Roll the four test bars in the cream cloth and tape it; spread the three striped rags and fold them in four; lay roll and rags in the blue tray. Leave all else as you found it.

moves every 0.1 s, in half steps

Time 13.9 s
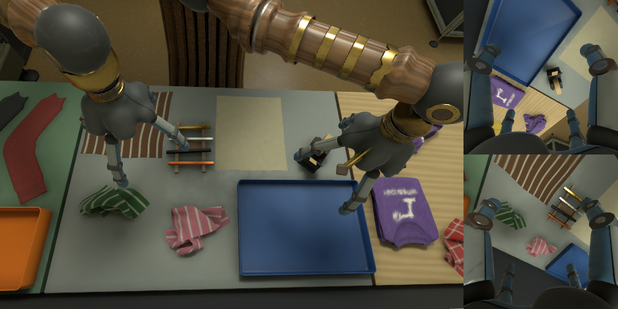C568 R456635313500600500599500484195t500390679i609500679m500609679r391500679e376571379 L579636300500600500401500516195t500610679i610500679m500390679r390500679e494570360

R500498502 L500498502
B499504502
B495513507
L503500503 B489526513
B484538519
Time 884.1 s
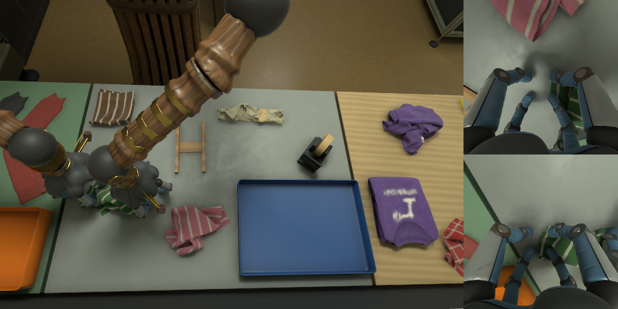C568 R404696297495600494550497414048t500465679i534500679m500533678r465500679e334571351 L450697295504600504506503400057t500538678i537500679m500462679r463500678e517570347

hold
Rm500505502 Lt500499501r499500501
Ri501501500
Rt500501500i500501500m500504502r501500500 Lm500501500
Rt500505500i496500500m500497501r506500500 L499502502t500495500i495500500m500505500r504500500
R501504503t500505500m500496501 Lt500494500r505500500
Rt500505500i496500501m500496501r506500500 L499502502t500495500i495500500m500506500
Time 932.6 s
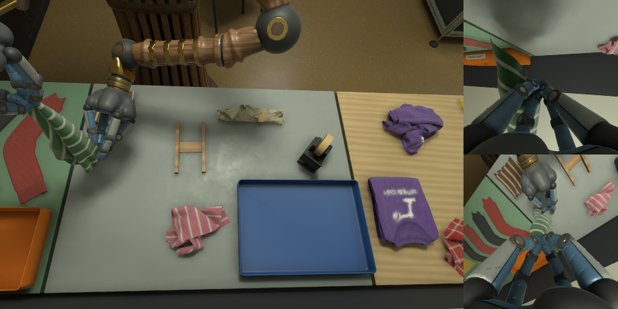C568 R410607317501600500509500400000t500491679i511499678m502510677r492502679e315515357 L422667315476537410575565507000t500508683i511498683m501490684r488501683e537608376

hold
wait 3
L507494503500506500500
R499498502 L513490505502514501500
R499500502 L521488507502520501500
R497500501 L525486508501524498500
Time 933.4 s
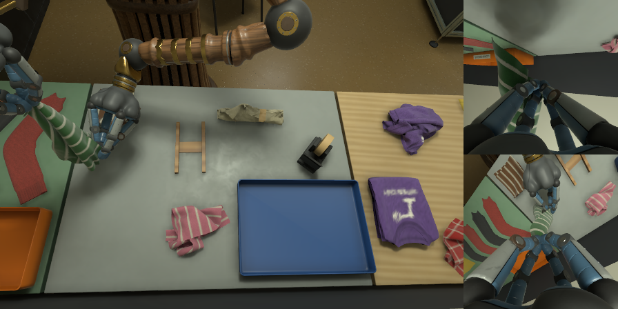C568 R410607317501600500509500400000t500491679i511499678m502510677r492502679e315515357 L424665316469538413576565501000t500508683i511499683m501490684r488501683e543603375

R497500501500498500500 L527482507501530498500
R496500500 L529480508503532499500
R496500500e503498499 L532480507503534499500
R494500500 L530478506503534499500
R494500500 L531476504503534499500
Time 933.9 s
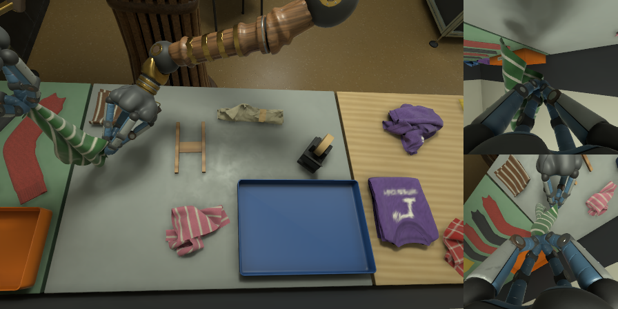C568 R409607317501600500510500401000t500491679i511499678m502510677r492502679e314515358 L431660318446539426574564481000t500508683i511499683m501490684r488501683e560582373

R494502500500498500500 L529478503503534499500
R493502497 L528478501504534500500
R493504497500496500500 L528478496505534498500
R491504496 L528474494506534496500
R490506494500496500500 L526474494508534497500
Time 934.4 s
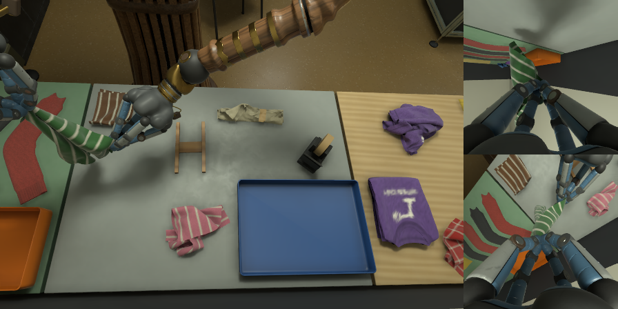C568 R407608316501600500512500401000t500491679i511499678m502510677r492502679e313516358 L437655318429543444567564463000t500508683i511499683m501490684r488501683e571564375

R489506491 L527474492508534497500
R490508492497496501500 L527472492507534499500
R489508489497496501500 L528472490505532498500
R489508489500496500500 L526474489506532496500e519538538
R490508487 L521472487506534496500e504536521
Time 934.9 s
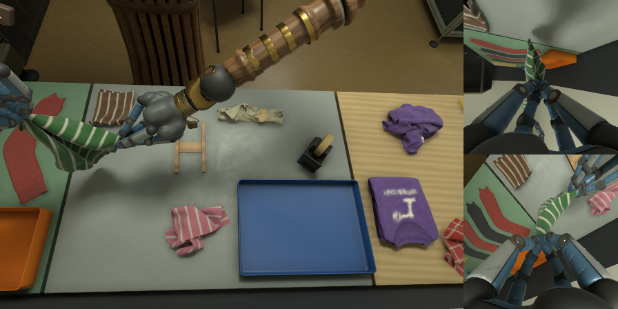C568 R404611312501600500516499401000t500491679i511499678m502510677r492502679e312518359 L445648317417549473555565448000t500508683i511498683m500490684r488501683e580565386

R488510486500496500500 L517472485506532496500e493524501
R488510486498496499500 L514472482503522488500i458502468
R489508485496496500500 L508470482500512478500
R488508482496496500500 L506468476498508473500
R489512480496496500500 L507468473496508472500
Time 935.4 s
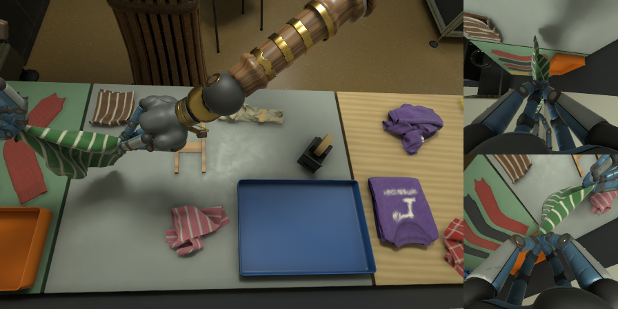C568 R402614307500600498520498402000t500491679i511499678m502510677r492502679e312520358 L449642312421561489554559440000t500508683i511498683m500490684r488501683e577551378

R488514478498496499500e507510494 L507470468496508472500e451394441
R488512476498496499500 L506472466498506473500e445400445
R488512476496494500500 L505472463498506473500e437410448
R490512476496494500500 L505472463496506472500e433418453
R492512477496496500500 L501476466496506472500e431422458
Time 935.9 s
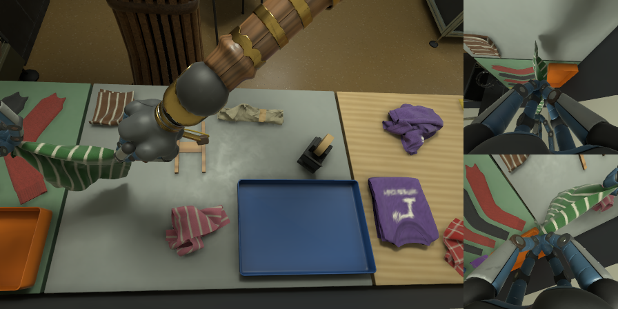C568 R399618300501600496524496403000t500491679i511499678m502510677r492502679e313522358 L452635302438578492562543434000t500508683i510498682m500490684r488501683e563524365

R493512475496496500500 L500478470496506472500e427430461
R493512475496496500500 L500480470497504471500e428440466
R495514476496494500500 L497482471497502471500e429454468
R496514474494494498500 L495484470498502469500e427468467
R496514474494494498500 L497484471497502466500e428474470
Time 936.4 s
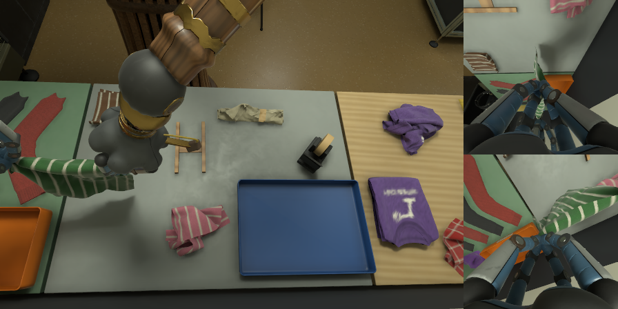C568 R397622292501600493529493405000t500491679i511499678m502510677r492502679e314526356 L452631293460591492569524431000t500508683i510498682m500489684r488501683e545508357

R494514474494496500500 L497486471496502468500e432486472
R496514474494496500500 L497486471496500468500e435494473
R497512477496494500500 L497488475497500471500e444506474
R498510480496496500500 L498490478498502473500e452516476
R498508484496496498500 L499494482498502480500e461520479
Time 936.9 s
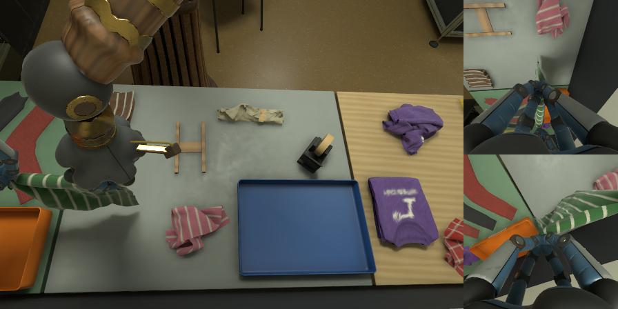C568 R396626284502599489533489406000t500491679i511499678m502510677r492502679e315529355 L452628285487599490571503430000t500508683i510497682m499489684r488501683e530505351

R498506488496498498500 L498496488498500484500e469518485
R500502496
L500496500
L502496501498500499500
L503498503
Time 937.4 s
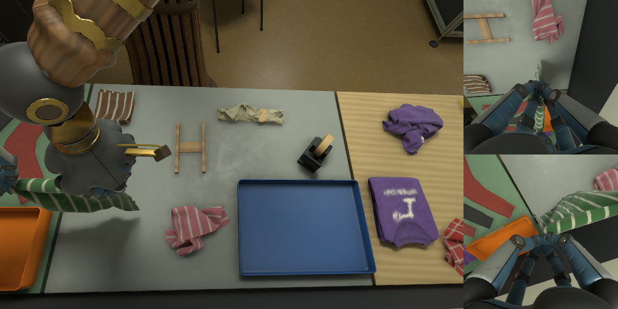C568 R396627282503599487534487407000t500491679i511499678m502510677r492502679e315530355 L452627283494599489571497430000t500508683i510497682m499489684r488501683e526506350

hold
hold
hold
hold
hold
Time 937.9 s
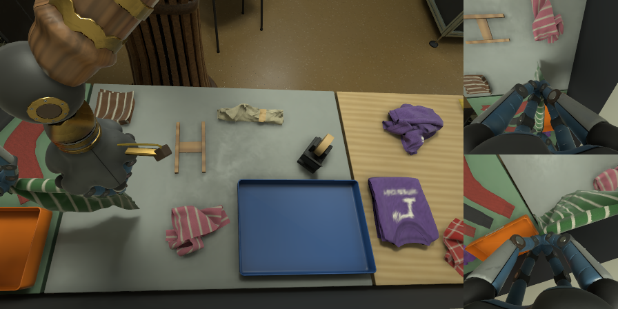C568 R396627282503599487534487407000t500491679i511499678m502510677r492502679e315530355 L452627283494599489571496430000t500508683i510497682m499489684r488501683e526506350

R505498504
hold
hold
hold
hold
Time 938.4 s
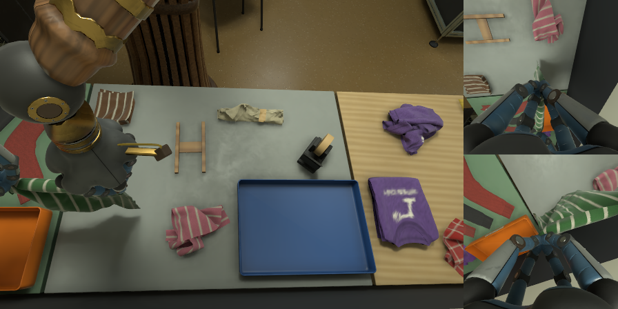C568 R396627283503599487534487407000t500491679i511499678m502510677r492502679e315530355 L452627283494599489571496430000t500508683i510497682m499489684r488501683e526506350

hold
hold
hold
hold
hold
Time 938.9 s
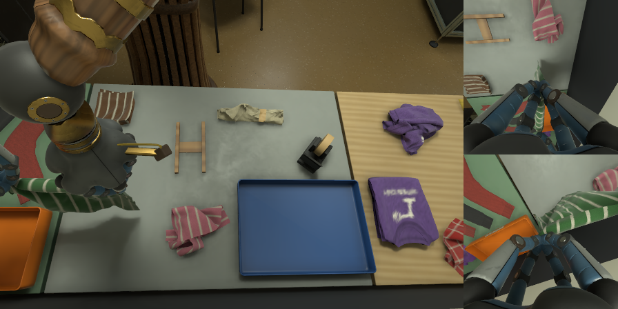C568 R396627283503599487534487407000t500491679i511499678m502510677r492502679e315530355 L452627283494599489571496430000t500508683i509497682m499489684r488501683e526506350

hold
hold
hold
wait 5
R500504496 L505500498e500520494
R500510489 L510500491499500497500e505528493
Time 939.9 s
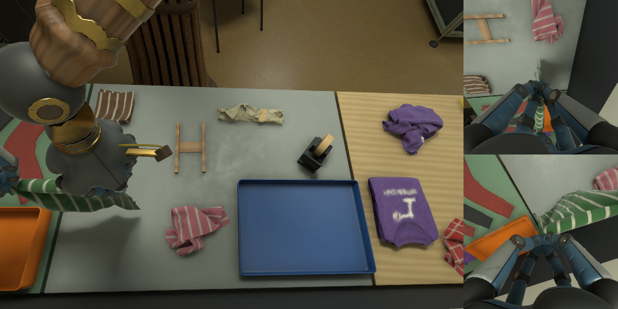C568 R396628282503599487534487407000t500491679i511499678m502510677r492502679e315530355 L453628282494599489571496430000t500508683i509497682m499489684r488501683e527507350

R501516487 L514502488e506534492
R500518485 L514506488499500497500e501530492
R500520489 L511508489498500495500e495526491
R499520493 L509506495e490518492
R500520500 L503510503497500497500
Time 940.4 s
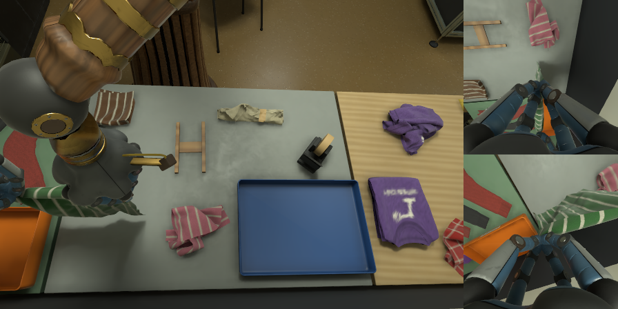C568 R396634278503599488534487407000t500491679i511499678m502510677r492502679e317534353 L456630279498599488571493430000t500508683i509497682m499489684r488501683e528511349

R500522506 L503514508
R498524510499500502500 L501520513496500498500
R496524514 L502524516
R500524515 L501526518499500497500
R499524517499500502500 L503526519499500497500
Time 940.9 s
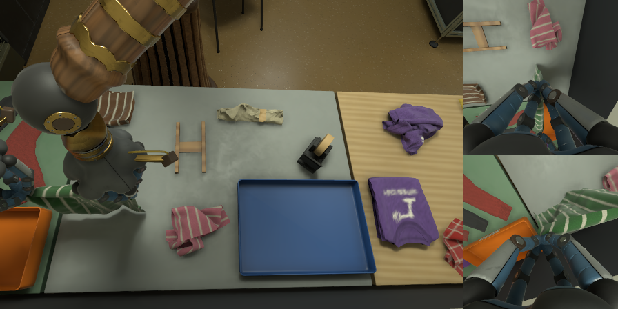C568 R395641281502599488534488407000t500491679i511499678m502510677r492502679e317538354 L456636282500599486571490430000t500508683i509497682m499489684r488501683e527513348

R500526520 L502526522496500498500e502526494
R500526522 L502524522496500500500e514534497
R501526524 L502524527496500500500e512528498
R502524527 L503526529496500500500
R501526529e503514499 L502526531496500500500
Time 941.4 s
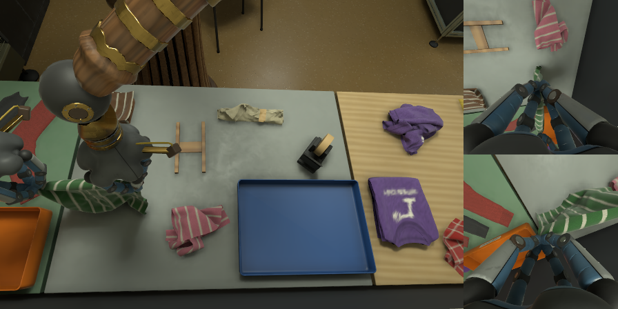C568 R395648286502599487534487407000t500491679i511499678m502510677r492502679e316542355 L456643287500599483571488431000t500508683i509497682m499489684r488501683e530517348

R500526530e503512499 L500526530496500500500
R501526533499500502500 L500528532
R500526532 L501528535496500498500
R500526532 L501526533496500500500
R500526530 L501526533
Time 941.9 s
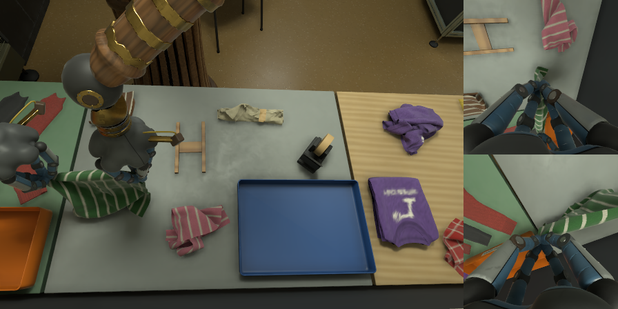C568 R395655294501599487534487407000t500491679i511499678m502510677r492502679e314545356 L456651295500598479571485431000t500508683i509497682m499489684r488501683e530519348

R502526531 L503528534497500501500
R500526530e502514501 L501528533496500500500e507530499
R500526530 L500526532496500500500e515544500
R501526529 L501526533496500500500e517542501
R500526530 L501528533496500500500
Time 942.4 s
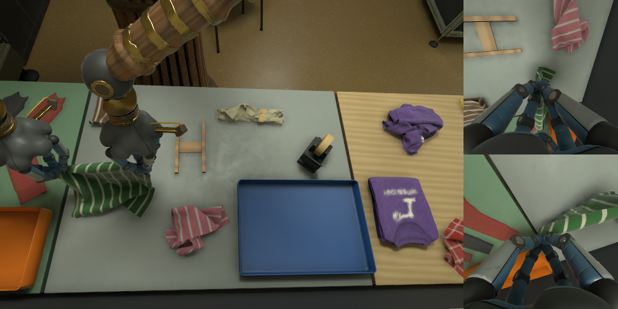C568 R395664302501599487534487407000t500491679i511499678m502510677r492502679e312548357 L456659305500597476571483432000t500508683i509497682m499489684r488501683e534526348

R500526530 L501528535496500498500
R501526533 L501526535496500498500
R500524530 L501526535496500500500
R500524530 L501526533496500500500i460503470
R500524530 L501526533496500500500
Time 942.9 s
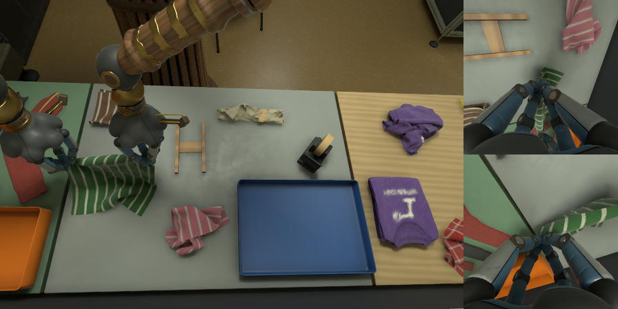C568 R395671310501599487534488407000t500491679i511499678m502510677r492502679e311553359 L456667313500596472571480432000t500508683i509497682m499489684r488501683e535533348

R500522530 L501526533496500500500
R500522530e502514501 L501526533496500500500e496526498
R500520530 L501526535496500500500
R500518530502500501500 L500526537496500500500
R500520530 L501526535496500500500
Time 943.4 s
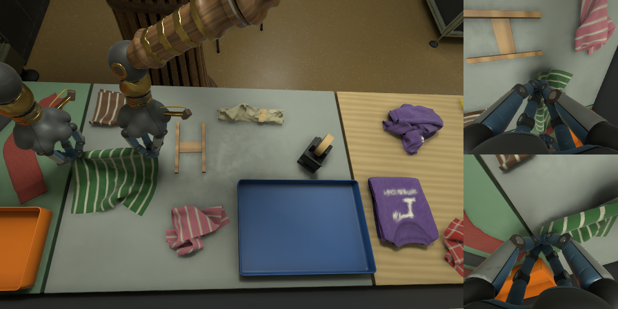C568 R395677317501599487534488407000t500491679i511499678m502510677r492502679e310557360 L456674321500595469571478433000t500508683i509497682m499489684r488501683e536540348

R501520533 L501528535496500500500
R501518533 L501528535496500498500
R501516529 L500526537496500498500
R500516530503500499500e499508502 L501524535494500500500
R500516530 L501522533
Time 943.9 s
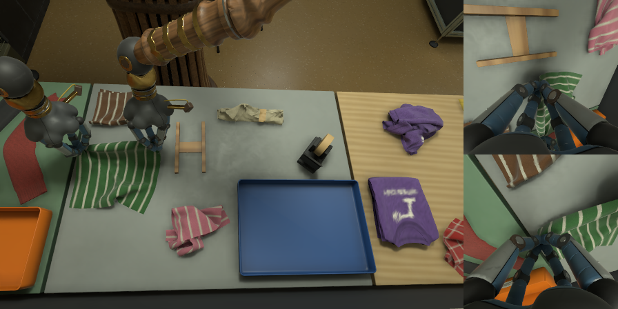C568 R395682326501599489534489407000t500491679i511499678m502510677r492502679e308561362 L456682331500594465571475434000t500508683i509497682m499489684r488501683e536550349

R502512527 L501520533496500500500
R500510526 L500520532493500501500
R499508528502500501500 L500518530494500500500e495528502
R499506528 L502516531494500500500
R501504524502500501500 L500514530494500500500e510542513
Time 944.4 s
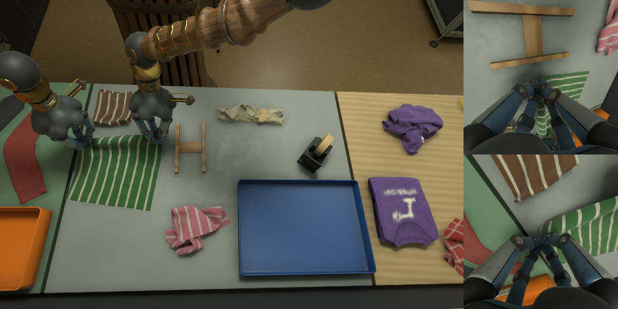C568 R395685333501599490534490407000t500491679i511499678m502510677r492502679e307564364 L456687338500592460571472435000t500508683i509496682m499489684r488501683e536558350

R501502524 L501512529494500500500e523554523
R502502520502500501500 L501510524e516544520
R500502515 L501506518496500500500
R499500508 L500504511
hold
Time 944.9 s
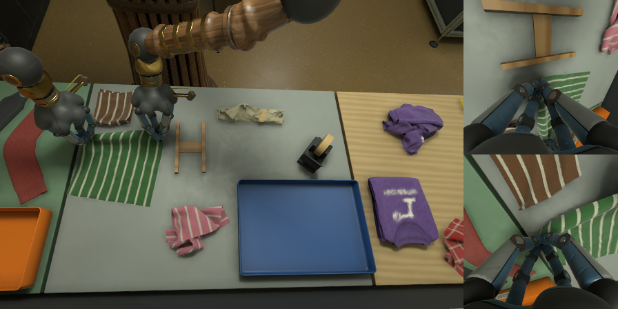C568 R395686336501600491534491407000t500491679i511499678m502510677r492502679e307564364 L455689343500590457571470436000t500508683i509496682m499489684r488501683e539568354

hold
R501500503
hold
hold
L504498502
hold
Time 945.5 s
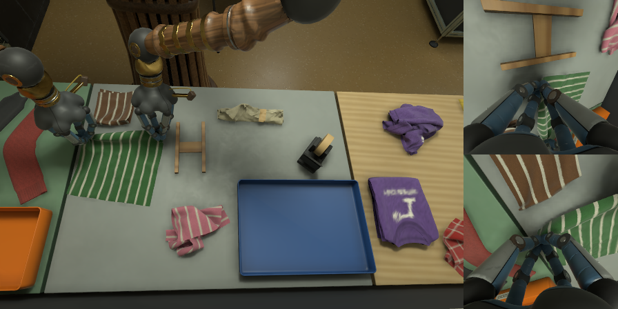C568 R395686337501600491534491407000t500491679i511499678m502510677r492502679e307565364 L456689343500590457571470436000t500508683i509496682m499489684r488501683e539568354

hold
L501500503
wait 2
R500504506500498500500 L502502505
R500510511500496500500 L502506510
R500518515497494501500 L501512513497500501500
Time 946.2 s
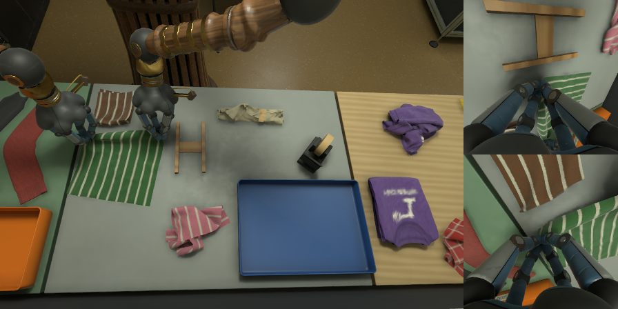C568 R395688338501600491536491407000t500491679i511499678m502510677r492502679e307565365 L456690344500590457571470436000t500508683i509496682m499489684r488501683e540568354

R502522516497494501500 L500514515496500500500
R502522516497492501500 L501514518
R499520517497492501500 L502512516496500498500
R500518515e505508498 L501512513
R500512511500496500500 L502510512497500501500
